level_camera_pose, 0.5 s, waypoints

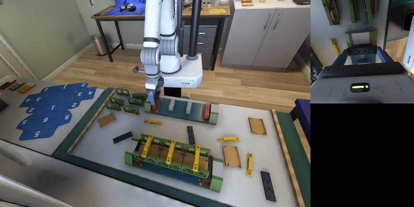R -46 510 549, 0 100 0, 30 0 95, 89. Camera 599, -7 72 70, 100 10 0
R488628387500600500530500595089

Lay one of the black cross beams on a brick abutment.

R488632387499600500530500595081
